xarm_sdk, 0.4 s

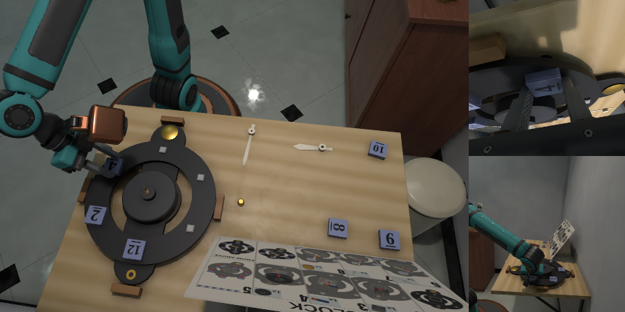R -168 -351 45, 47 -28 -84, 52 86 0, 39. Base. Camera -25 -801 741, 16 44 -88, 92 -40 -3
arm.set_servo_cartesian([-168.3, -351.2, 44.8, 180.0, 33.3, 148.9])
arm.set_gripper_position(302)
base.move(0.0, 0.0, 0.0)

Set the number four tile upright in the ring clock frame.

arm.set_servo_cartesian([-168.2, -350.7, 47.1, 179.9, 33.3, 148.3])
arm.set_gripper_position(449)
